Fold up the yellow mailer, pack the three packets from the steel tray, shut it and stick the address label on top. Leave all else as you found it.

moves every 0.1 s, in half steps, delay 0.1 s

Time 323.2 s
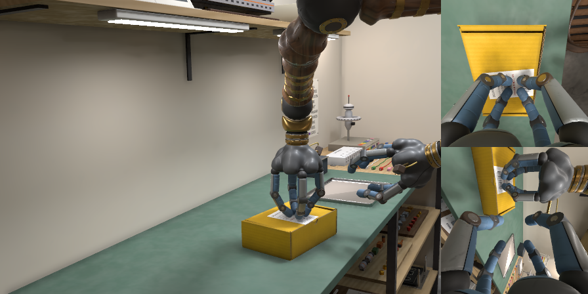C509 R591573551432541561525435572070t500455679i545500679m500544679r456500679e739576515 L548594552500600500600500506022t500521679i520500678m500479679r479500679e548471462

L488442475t500516500i518500500m500483500r483500500e501456474
L476442449t500512500m500487500r486500500
L470442439m500493500
L471446436
L470446439e512462442
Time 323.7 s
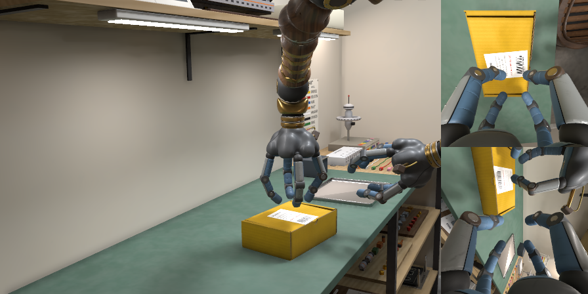C509 R591573551432541561525435572070t500455679i545500679m500544679r456500679e739576516 L542579542500600500600500506059t500539679i539500679m500461679r461500678e550459447

L472450444e513462450
L483468468
hold
L503500501
hold
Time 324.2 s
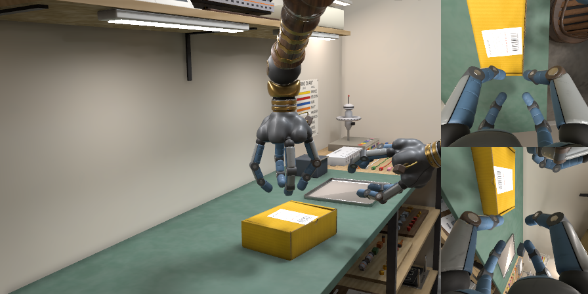C509 R591573551432541561525435572070t500455679i545500679m500544679r456500679e739576516 L537571532500600500600500506060t500539679i540500679m500460679r460500678e552454440

hold
hold
hold
hold
hold
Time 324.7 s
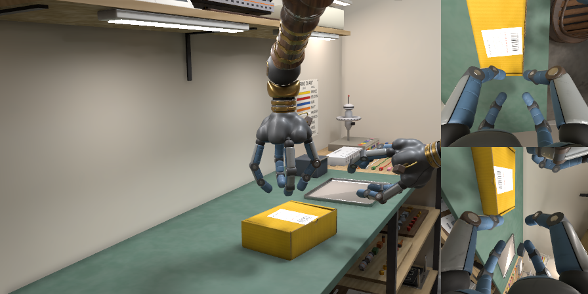C509 R591573551432541561525435572070t500455679i545500679m500544679r456500679e739576516 L537571532500600500600500506060t500539679i540500679m500460679r460500678e552454440

hold
hold
hold
hold
hold
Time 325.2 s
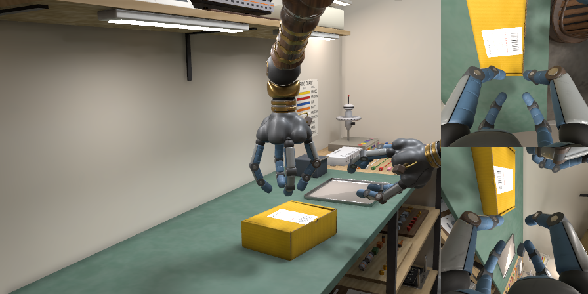C509 R591573551432541561525435572070t500455679i545500679m500544679r456500679e739576516 L537571532500600500600500506060t500539679i540500679m500460679r460500678e552454440

hold
hold
hold
hold
hold
